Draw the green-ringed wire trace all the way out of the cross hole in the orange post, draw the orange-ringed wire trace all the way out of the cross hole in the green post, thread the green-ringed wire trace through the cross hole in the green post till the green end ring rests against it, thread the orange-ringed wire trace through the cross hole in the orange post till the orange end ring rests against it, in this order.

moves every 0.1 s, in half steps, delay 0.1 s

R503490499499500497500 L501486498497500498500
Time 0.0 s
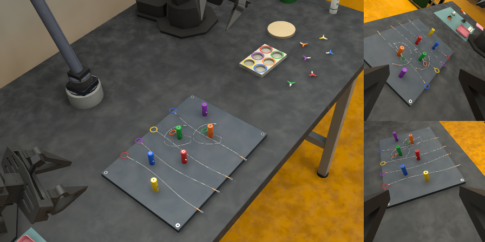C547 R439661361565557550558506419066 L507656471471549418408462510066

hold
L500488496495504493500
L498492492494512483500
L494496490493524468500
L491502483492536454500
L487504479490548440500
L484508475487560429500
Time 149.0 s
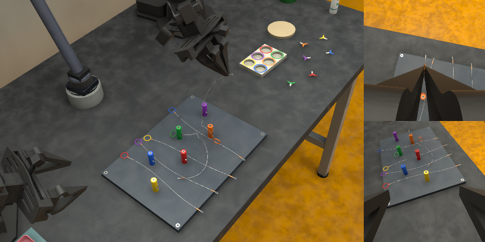C547 R439661361565557550558506419066 L510654419544585471445500416001

hold
hold
hold
hold
L503470499
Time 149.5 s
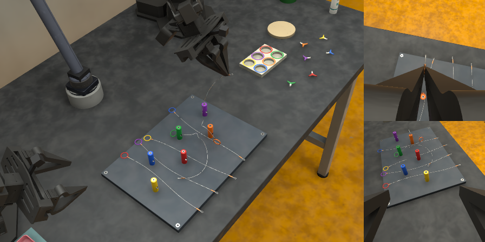C547 R439661361565557550558506419066 L510654419544585471445500416001

L501476494
L498478492491500500500
L497478489
L495482488
L493486487
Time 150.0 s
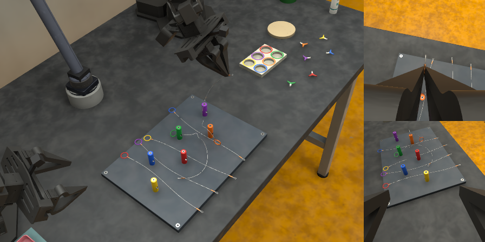C547 R439661361565557550558506419066 L511654419544585471445500416001

L496502491496500503500
L498520492500500504500
L498540492502500508500
L499556493505500512500
L503560486504500514500
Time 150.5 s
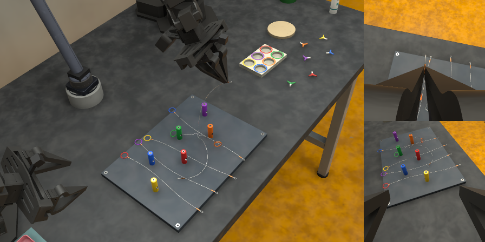C547 R439661361565557550558506419066 L510658417542586471445499417001

L506558481504500514500
L508570482507498513500
L505578487507498513500
L499578493506498515500
L493572501503498515500
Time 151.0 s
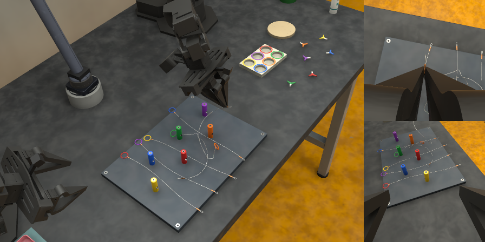C547 R439661361565557550558506419066 L509677415534592478445500417001

L484556512501498514500
L478534519498500512500
L470514529495500509500
L462490534492500507500
L452478540
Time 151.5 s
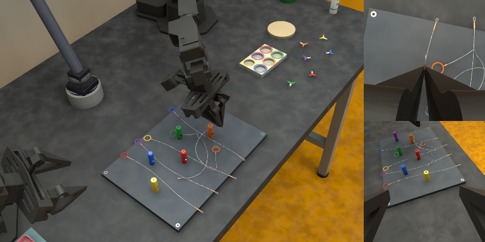C547 R439661361565557550558506419066 L506692418526595483445500416001

L446478543490502501500
L445482540491506500500
L451488534491508500500
L463498525493514501500
L476508519492518502500
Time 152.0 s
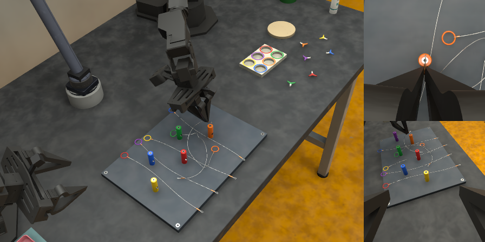C547 R439661361565557550558506419066 L497696426524595482444499417001

L490518513496518503500
L501524507498516503500
L503514502499512502500
L508504498497508501500
hold
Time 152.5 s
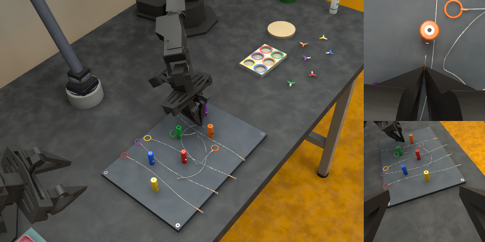C547 R439661361565557550558506419066 L494704430521596481435499424001

L505496496
hold
hold
hold
L504490497
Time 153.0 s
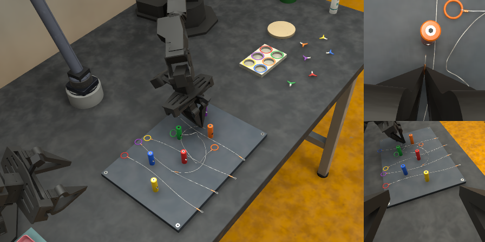C547 R439661361565557550558506419066 L495705430521596481434499425001

hold
hold
hold
hold
hold
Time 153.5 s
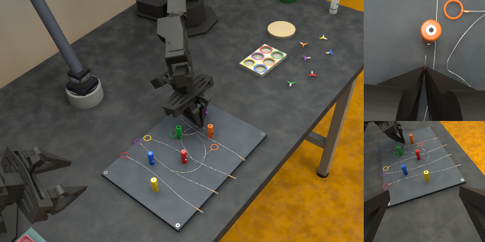C547 R439661361565557550558506419066 L495705430521596481434499425001

hold
hold
hold
hold
hold
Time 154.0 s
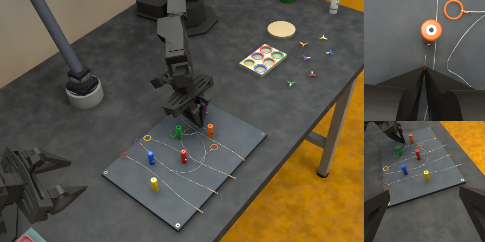C547 R439661361565557550558506419066 L495705430521596481434499425001

hold
L506484490498500503500
L510480483
L513478477499500506500
L516476475499500506500
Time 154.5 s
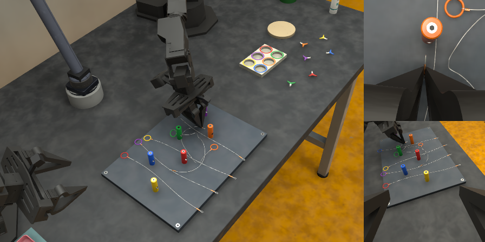C547 R439661361565557550558506419066 L495706430519596482434499425001

L518478476
L523478476
L523478476
L523476476
L519476479
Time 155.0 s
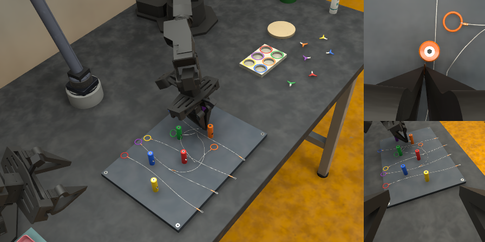C547 R439661361565557550558506419066 L498705428517597484434499425001

L513478482493500501522
hold
hold
hold
hold
